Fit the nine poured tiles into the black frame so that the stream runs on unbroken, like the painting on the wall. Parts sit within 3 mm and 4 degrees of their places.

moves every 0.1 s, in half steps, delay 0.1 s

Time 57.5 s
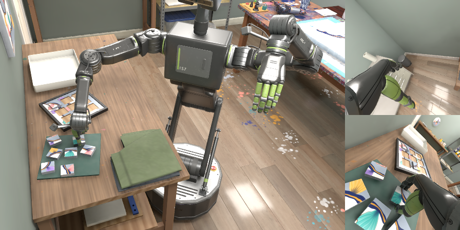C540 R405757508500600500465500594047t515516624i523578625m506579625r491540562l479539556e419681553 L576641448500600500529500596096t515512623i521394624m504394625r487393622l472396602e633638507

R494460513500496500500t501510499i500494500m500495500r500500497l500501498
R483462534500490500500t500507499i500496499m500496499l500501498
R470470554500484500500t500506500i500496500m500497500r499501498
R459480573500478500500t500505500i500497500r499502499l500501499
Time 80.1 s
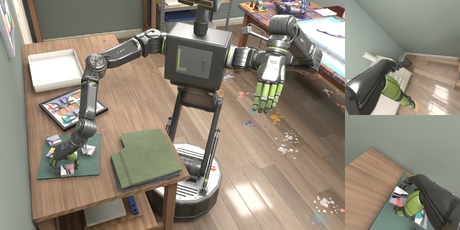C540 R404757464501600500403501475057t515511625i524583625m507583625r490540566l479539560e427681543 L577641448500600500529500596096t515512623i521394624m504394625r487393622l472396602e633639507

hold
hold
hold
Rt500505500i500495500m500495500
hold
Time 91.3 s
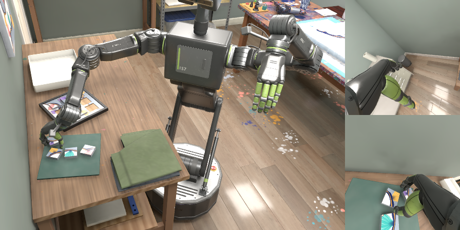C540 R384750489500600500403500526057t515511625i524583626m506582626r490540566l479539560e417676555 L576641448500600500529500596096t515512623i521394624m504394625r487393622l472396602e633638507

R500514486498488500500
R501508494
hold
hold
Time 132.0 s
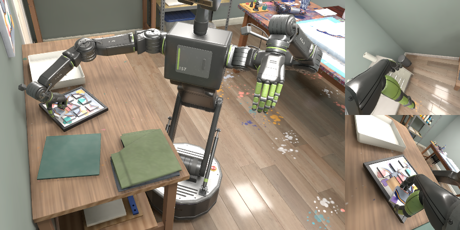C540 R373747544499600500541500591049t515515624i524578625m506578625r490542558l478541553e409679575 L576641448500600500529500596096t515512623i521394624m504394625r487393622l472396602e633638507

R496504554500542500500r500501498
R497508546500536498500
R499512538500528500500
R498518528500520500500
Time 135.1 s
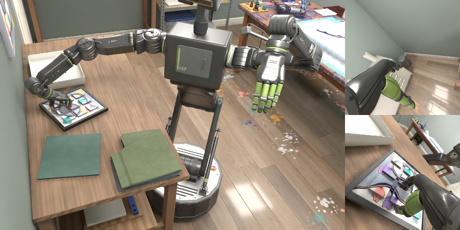C540 R372757558502600498571500571048t515515624i524578625m506578625r490543556l478542551e408683584 L576641448500600500529500596096t515512623i521394624m504394625r487393622l472396602e633638507

R502494502
R502488502r500500501l501500501
R502482502t500508499i499497500
R502480500r500499501
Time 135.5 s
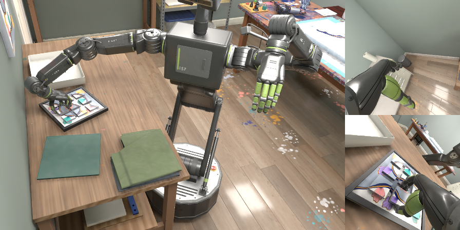C540 R372756559502600498571500571049t515515624i525578625m506578625r490543557l478542552e407683585 L576641448500600500529500596096t515512623i521394624m504394625r487393622l472396602e633638507

R502486500
hold
R502496502502500500500
hold
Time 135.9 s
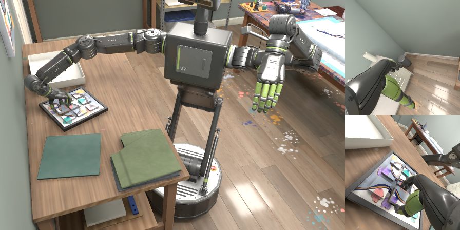C540 R372754558501600498571500571049t515515624i524579625m506578625r490542558l479542552e407682586 L576641448500600500529500596096t515512623i521394624m504394625r487393622l472396602e633638507

Rm500495499
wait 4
R502504500494500501500
R502512500490500501500
R502510500492500501500
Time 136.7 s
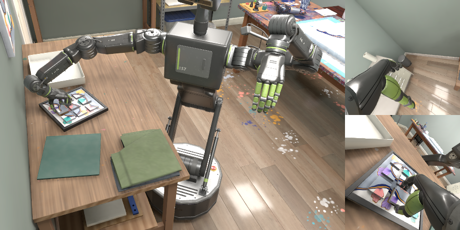C540 R372754558501600497571501571049t515515624i524579625m506578625r490542558l479542552e407682586 L576641448500600500529500596096t515512623i521394624m504394625r487393622l472396602e633638507

R504506501
R503502505
R503500508
R501498506504500501500
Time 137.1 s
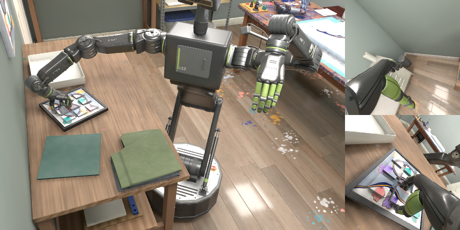C540 R372756558501600493571504571049t515515624i524578625m506578625r490542558l479542552e407682588 L576641448500600500529500596096t515512623i521394624m504394625r487393622l472396602e633638507

R502500502508500499500
R502502498510500499500i500498500m500498500
R503504496
hold
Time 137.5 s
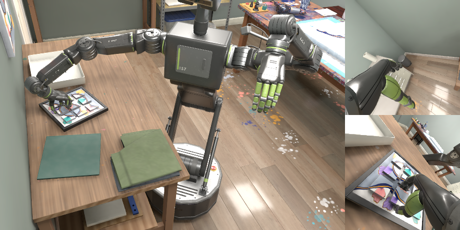C540 R372757559502600498571500571049t515514624i524578625m506577625r490542558l479542552e408683585 L576641448500600500529500596096t515512623i521394624m504394625r487393622l472396602e633638507

R502502500502500502500
Rt500507499m500497499r500500501l500499501
hold
hold
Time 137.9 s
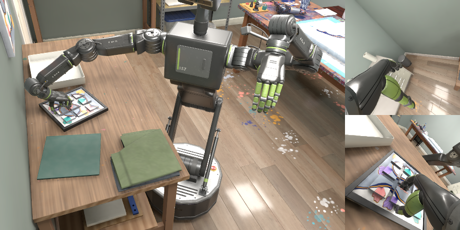C540 R372757558501600500571499571049t515514624i524578626m506577625r490542558l478541552e408684583 L576641448500600500529500596096t515512623i521394624m504394625r487393622l472396602e633638507

Rt500504500i500499500m500499500
Rt500501500i500501500m500500501r500500499l500501499
Rt500498500i500502500m500502500
Rt500498500i500503500m500503500
R502502500
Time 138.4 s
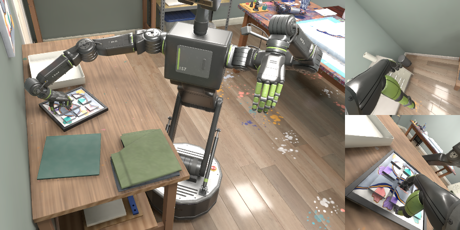C540 R372757558501600500571499571051t515512624i524579626m506577625r490542558l478541552e408684583 L576641448500600500529500596096t515512623i521394624m504394625r487393622l472396602e633638507

hold
Rm500503501
R500500500m500504501
hold
R502498500t500501500m500504501
R502496500
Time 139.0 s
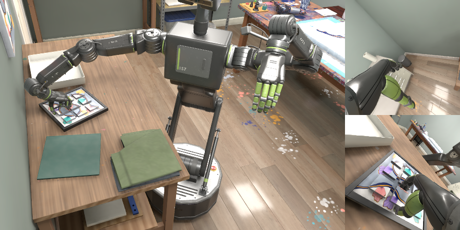C540 R372757558501600500571499571054t515511624i524581626m506579624r490542558l478542552e408684582 L576641448500600500529500596096t515512623i521394624m504394625r487393622l472396602e633638507

R502492500m500504501
R502484502
R502478502
R504474503m500499500r500500502l501499502
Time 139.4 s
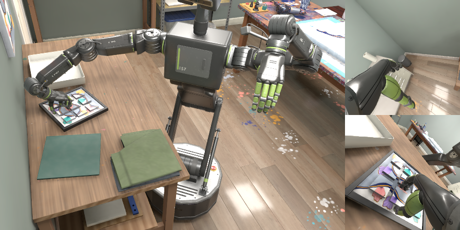C540 R372756558501600500571499571055t515512624i524581626m506582625r490542558l478542552e408683583 L576641448500600500529500596096t515512623i521394624m504394625r487393622l472396602e633638507

R504472503r500500504l500499503
R504478503r500499504l501498505
R504488501r500500503
Rr500500502l501499504
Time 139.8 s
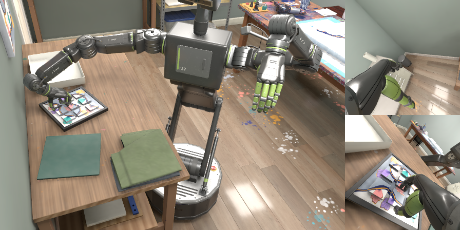C540 R372751558501600500571499571054t515512624i524581626m506581626r490542561l478540555e407681586 L576641448500600500529500596096t515512623i521394624m504394625r487393622l472396602e633638507

Rr500500502l500500502
Rl500500502
R506492503500498500500t500488500i500512500m500512500r500499502e498490500
R509484505500496500500t500482500i500517500m500518500
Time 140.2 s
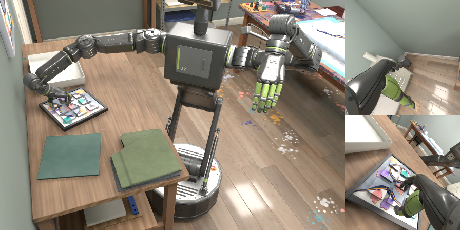C540 R372751558501600500571499571055t515512624i524582626m506582626r490541564l479539559e407681586 L576641448500600500529500596096t515512623i521394624m504394625r487393622l472396602e633638507

R516480512498492500500i500515500
R525480520500486500500r500499501
R536482527500482500500
R546482533500476500500
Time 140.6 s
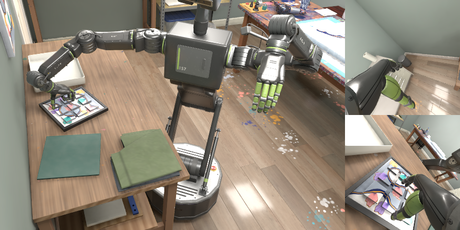C540 R376747561501600500565499576090t515494624i524599626m506599626r490540566l479539560e406677592 L576641448500600500529500596096t515512623i521394624m504394625r487393622l472396602e633638507

R551480540500472500500
R557478543500468500500
R562480545500466500500
R564480546500464500500
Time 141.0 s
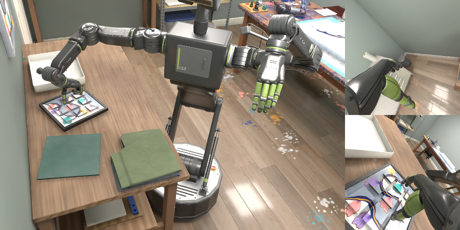C540 R387743570500600500547500588090t515494624i524599626m506599626r490540566l479539560e407675607 L576641448500600500529500596096t515512623i521394624m504394625r487393622l472396602e633638507

R564480546500466500500
R564480546500466500500
R560482545500466500500
R555482540500470500500
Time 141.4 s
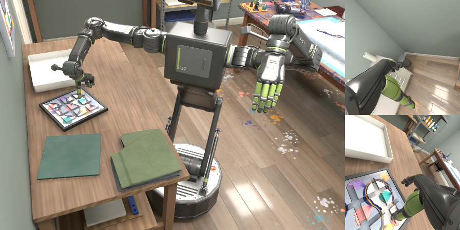C540 R400740579500600500522501598090t515494624i524599626m506599626r490540566l479539560e411674622 L576641448500600500529500596096t515512623i521394624m504394625r487393622l472396602e633638507

R547486535500474498500
R540490530502478498500
R533494523502482500500
R524496518500488500500
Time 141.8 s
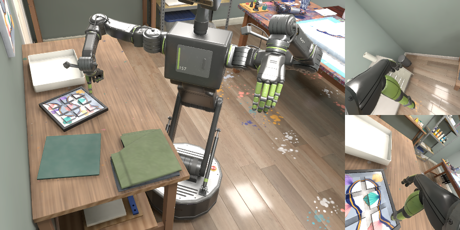C540 R410737586500600500503500600090t515494624i524599626m506599626r490540566l479539560e415673631 L576641449500600500529500596096t515512623i521394624m504394625r487393622l472396602e633638507

R515498510500494500500
R507500505
hold
hold
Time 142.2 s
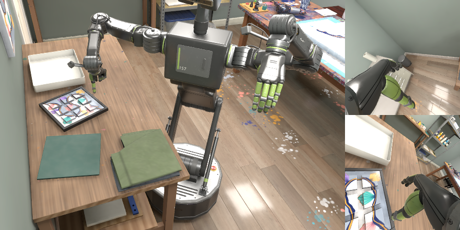C540 R412737588500600500499500600090t515494624i524599626m506599626r490540566l479539560e416673634 L576641449500600500529500596096t515512623i521394624m504394625r487393622l472396602e633638507

hold
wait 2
R500498500500498500500
hold
hold
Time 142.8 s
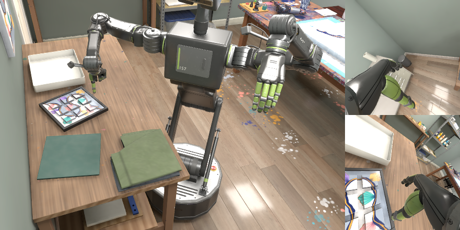C540 R412737588500600500498500600090t515494624i524599626m506599626r490540566l479539560e416673634 L576641448500600500529500596096t515512623i521394624m504394625r487393622l472396602e633638507

hold
hold
hold
hold
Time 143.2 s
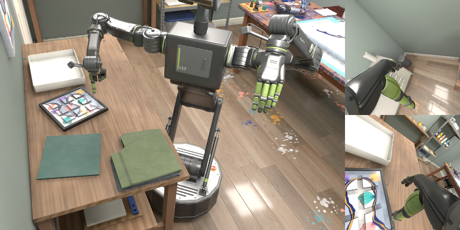C540 R412737588500600500498500600090t515494624i524599626m506599626r490540566l479539560e416673634 L576641448500600500529500596096t515512623i521394624m504394625r487393622l472396602e633638507

hold
hold
hold
hold
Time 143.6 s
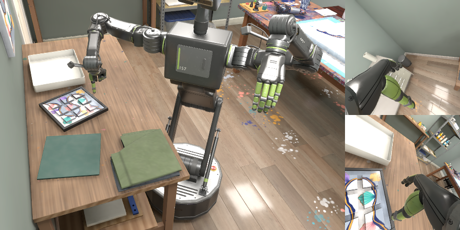C540 R412737588500600500498500600090t515494624i524599626m506599626r490540566l479539560e416673634 L576641448500600500529500596096t515512623i521394624m504394625r487393622l472396602e633638507

done
